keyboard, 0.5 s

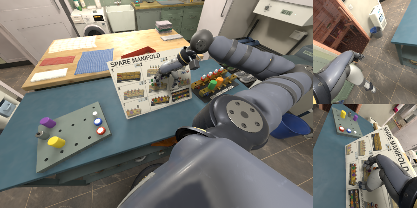R 50 350 389, 1 100 0, -98 1 19, 50, tips 15 14 124, 23 79 125, 6 79 125, -10 40 66, -21 39 59. L -568 283 -297, 0 100 0, 96 0 -27, 96, tips 15 12 123, 21 -106 124, 4 -106 125, -12 -107 122, -28 -104 102. Base. Head -45 52. Camera 523, 0 79 61, 100 0 0

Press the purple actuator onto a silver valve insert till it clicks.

R> a110 r4 s42 q4
